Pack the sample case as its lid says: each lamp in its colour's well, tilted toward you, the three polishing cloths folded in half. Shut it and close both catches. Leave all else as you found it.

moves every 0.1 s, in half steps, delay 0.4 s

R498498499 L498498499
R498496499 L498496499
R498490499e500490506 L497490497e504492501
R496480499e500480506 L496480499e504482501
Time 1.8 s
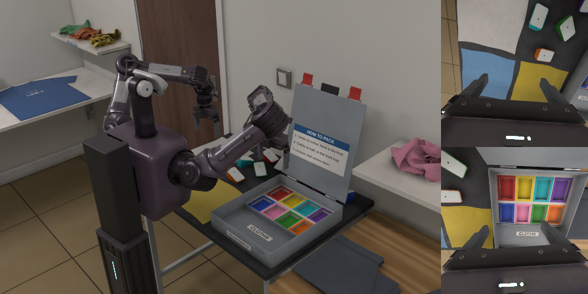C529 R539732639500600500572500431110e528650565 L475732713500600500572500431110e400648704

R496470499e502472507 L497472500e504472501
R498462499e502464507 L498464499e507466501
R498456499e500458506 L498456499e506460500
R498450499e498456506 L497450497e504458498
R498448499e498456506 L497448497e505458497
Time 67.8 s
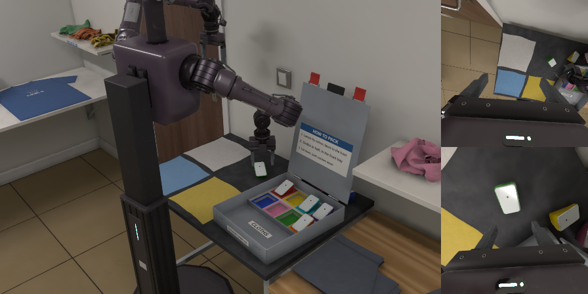C529 R533765695500600500600500499072e549671627 L486668767500600500573500431110e411585757

R498536496
R500518497
R500504497
hold
R498498499501500498497
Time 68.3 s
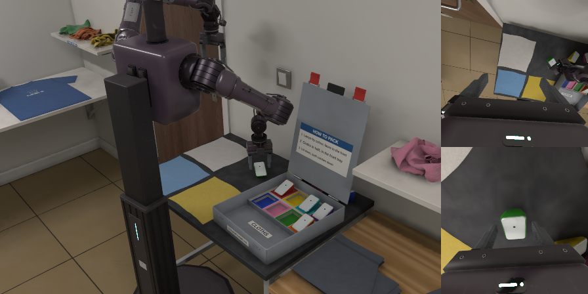C529 R531777706500600500600500509072e543677639 L486668767500600500573500431110e411585757

hold
R500498497500500500500
hold
hold
R498500499500500500497
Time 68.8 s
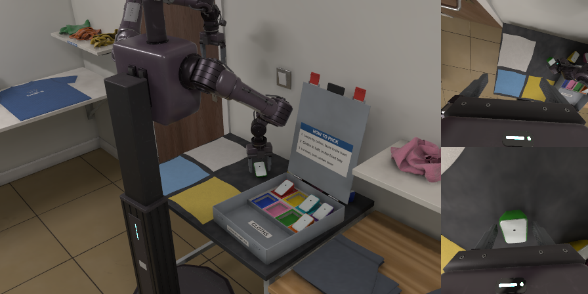C529 R531780706500600500600500509072e543678639 L486668767500600500573500431110e411585757

hold
R498498499500500500497
hold
R498498499500500500497
hold
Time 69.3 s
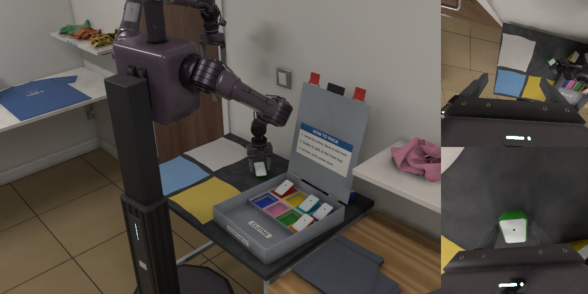C529 R531780706500600500600500509066e543678639 L486668767500600500573500431110e411585757

R498498499500500500497
hold
R498498499500500500497
hold
R498498499500500500497
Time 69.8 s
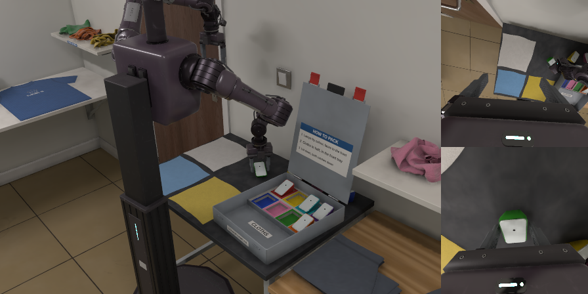C529 R531780706500600500600500509060e543678639 L486668767500600500573500431110e411585757

hold
R498500499501500498497
hold
R498500496500500500497
hold
